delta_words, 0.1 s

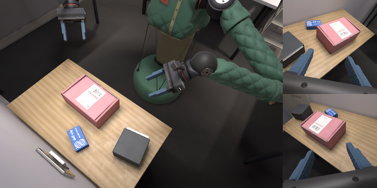R -258 572 619, 13 57 -81, -99 0 -16, 70. L 81 568 370, -81 57 -11, -13 0 99, 70. Base. Camera 788, 7 86 51, 100 -8 0

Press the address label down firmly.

R left 8 up 5 away 13 cw 1 L right 0 tipaway 0 B500500500
